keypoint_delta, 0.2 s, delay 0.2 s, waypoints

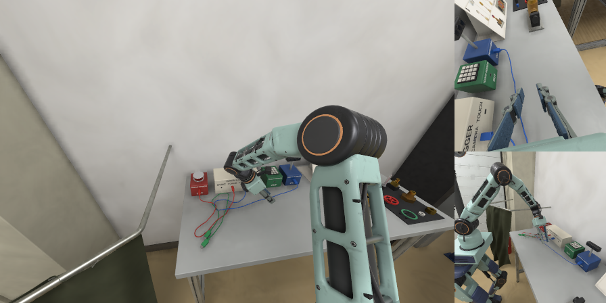R 194 545 499, 60 79 17, 25 1 -97, 34. Base. Camera 657, 0 52 86, 100 0 0

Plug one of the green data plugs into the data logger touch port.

R433497507521507426467505426 B500500500
